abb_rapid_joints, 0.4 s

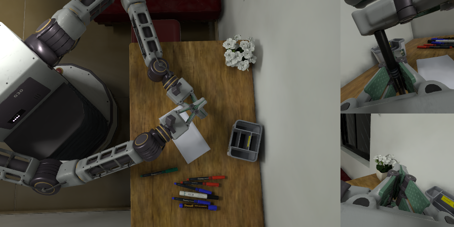R joints 65 -18 -53 62 87 -31 147, 571 434 169, 13 99 -3, 99 -13 -10, 0. L joints -42 72 36 130 0 -27 -105, 597 430 75, 100 -3 -8, -3 -100 0, 0. Torso joints 46. Camera 622 215 1150, -10 12 -99, 73 68 1
T_ROB_R: MoveAbsJ [65.1,-18.2,-53.4,61.7,87.0,-31.1,147.0], vmax, fine, tool0;
T_ROB_R: g_MoveTo 0.0;
T_ROB_L: MoveAbsJ [-42.3,72.0,36.2,130.2,-0.3,-27.4,-104.5], vmax, fine, tool0;
T_ROB_L: g_MoveTo 0.0;
Set_torso [45.5];

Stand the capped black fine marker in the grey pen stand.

T_ROB_R: MoveAbsJ [66.5,-16.9,-56.3,61.7,90.2,-29.3,146.9], vmax, fine, tool0;
T_ROB_L: MoveAbsJ [-42.3,72.0,36.1,130.1,-0.3,-27.4,-104.5], vmax, fine, tool0;
